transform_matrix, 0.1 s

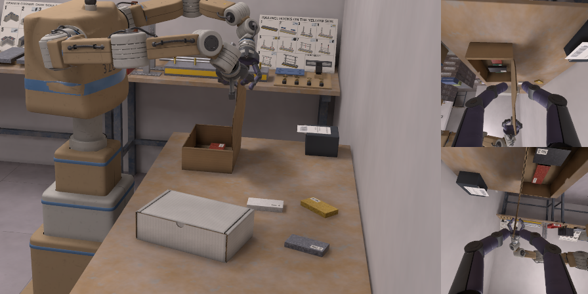R 520 -96 291, 3 87 -50, -99 -3 -10, 17, tips 0 -17 146, 0 17 147. L 505 215 202, 8 -70 -71, 99 12 0, 24, tips 0 21 146, 0 -20 147. Base. Camera 785 -2033 786, -15 93 -34, 98 17 3
right matrix: 0.103 -0.994 0.031 0.520 -0.501 -0.025 0.865 -0.096 -0.859 -0.105 -0.501 0.291; gripper: 0.017; thumb: 0.000 -0.017 0.146; index: 0.000 0.017 0.147
left matrix: -0.080 0.993 0.085 0.505 0.702 0.116 -0.702 0.215 -0.707 0.003 -0.707 0.202; gripper: 0.024; thumb: 0.000 0.021 0.146; index: 0.000 -0.020 0.147
base: 0.000 0.000 0.000

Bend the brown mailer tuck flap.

right matrix: 0.103 -0.994 0.032 0.520 -0.501 -0.024 0.865 -0.087 -0.859 -0.106 -0.500 0.286; gripper: 0.007; thumb: 0.000 -0.012 0.146; index: 0.000 0.011 0.147
left matrix: -0.080 0.993 0.084 0.505 0.702 0.116 -0.702 0.214 -0.707 0.003 -0.707 0.203; thumb: 0.000 0.020 0.147
